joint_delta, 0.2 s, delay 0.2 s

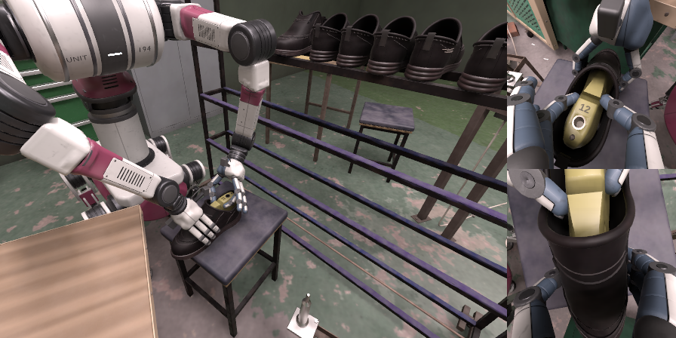R joints 108 5 36 90 66 13 -74, 504 26 506, -1 40 -92, 100 1 -1, 82, tips 0 -47 145, 23 49 147, 0 52 147, -23 53 147. L joints 115 4 -3 106 -64 61 72, 502 106 562, 27 -74 -61, -94 -34 0, 30, tips 0 22 143, 23 -85 142, 0 -26 146, -23 -88 140. Torso joints 76. Camera 1006 -220 1120, -58 56 -59, 70 72 -1

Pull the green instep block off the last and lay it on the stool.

R498504506501493507507486t500538492i500477498m500477499r500477499 L499501500501502500501470t500472487i500506503m500547475r500508503
